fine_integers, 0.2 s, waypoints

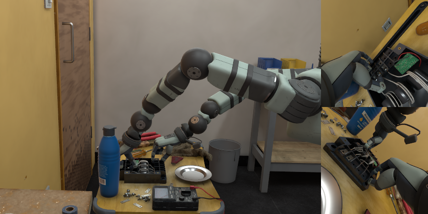R 525 266 29, 22 23 -95, 64 70 32, 5, tips 13 27 103, 13 52 106, 6 38 53, -9 36 46. L 563 402 22, -13 -16 -98, -78 -59 20, 30, tips 13 -10 91, 13 -68 91, 6 -36 62, -9 -34 56. Camera -260 1230 566, 61 -75 -26, -77 -63 3
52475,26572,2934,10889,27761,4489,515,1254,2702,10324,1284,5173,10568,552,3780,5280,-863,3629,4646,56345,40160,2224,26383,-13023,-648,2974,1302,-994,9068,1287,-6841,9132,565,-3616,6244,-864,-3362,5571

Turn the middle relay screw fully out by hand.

52325,26489,2181,10811,27812,4398,0,1340,5579,8940,2087,1553,8268,549,3784,5274,-861,3633,4638,56964,39795,2198,26389,-13021,-654,2891,1264,-1009,9037,1319,-6761,9176,562,-3640,6259,-867,-3361,5581
